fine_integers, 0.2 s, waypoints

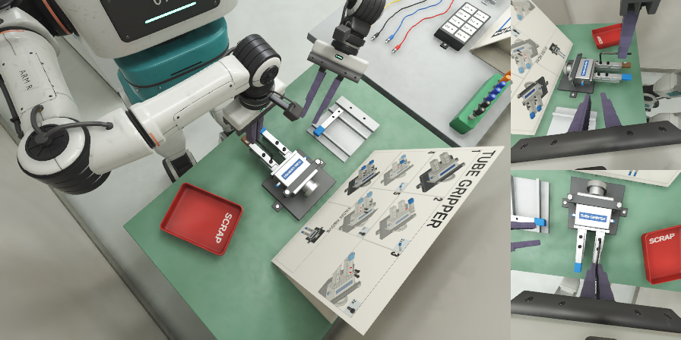R 345 64 99, 0 0 -100, 24 -97 0, 4. L 364 223 93, 33 -59 -74, -88 -48 0, 24. Base. Camera 605 -102 703, -28 20 -94, 51 86 3
34482,6380,9907,31165,3814,-26,382,36395,22322,9265,22676,-13406,8774,2434,0,0,0

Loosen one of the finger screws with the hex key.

34488,6363,9818,31182,3827,27,0,36409,22316,9276,22675,-13423,8771,2434,-22,-1,0
